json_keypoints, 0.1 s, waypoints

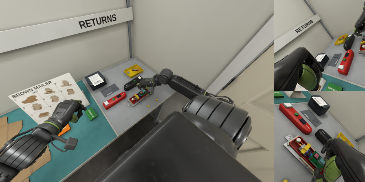R 374 -345 57, 0 2 -100, 97 25 1, 29, tips 16 17 107, 16 77 108, 7 43 74, -10 40 65, -22 40 58. L 406 15 180, 33 -35 -88, -63 61 -48, 0, tips 21 -44 80, 17 -47 124, 6 -44 74, -10 -40 66, -22 -38 60. Base. Head -39 52. Camera 81 -48 593, 49 -39 -78, -62 -78 0
{"right": {"points": [373.5, -348.0, 177.0, 350.0, -351.4, 56.9, 397.1, -339.4, 57.2], "thumb": [15.7, 16.6, 107.0], "index": [15.9, 77.2, 108.1], "middle": [6.6, 43.2, 73.6], "ring": [-9.8, 40.4, 65.2], "little": [-21.8, 39.7, 57.9]}, "left": {"points": [365.5, 56.4, 285.4, 399.3, 20.9, 175.5, 412.0, 8.7, 185.1], "thumb": [21.0, -43.8, 80.4], "index": [17.3, -47.4, 124.4], "middle": [6.1, -43.5, 74.1], "ring": [-10.1, -40.2, 66.1], "little": [-22.1, -38.5, 59.9]}, "base": [0.0, 0.0, 0.000], "head": [-0.673, 0.900]}

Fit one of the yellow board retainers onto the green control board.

{"right": {"points": [355.9, -342.8, 176.8, 335.4, -352.5, 56.4, 377.5, -327.0, 57.2], "thumb": [15.4, 15.9, 107.0], "index": [15.7, 77.3, 108.1], "middle": [6.6, 43.2, 74.2], "ring": [-9.8, 40.4, 66.0], "little": [-21.7, 39.7, 58.1]}, "left": {"points": [365.3, 56.5, 285.5, 399.2, 21.1, 175.5, 411.8, 8.9, 185.1], "thumb": [21.2, -44.3, 80.5], "index": [17.0, -48.1, 124.9], "middle": [6.0, -43.3, 74.3], "ring": [-10.1, -40.3, 66.0], "little": [-22.3, -39.0, 60.7]}, "base": [-0.3, 0.0, 0.000], "head": [-0.667, 0.899]}
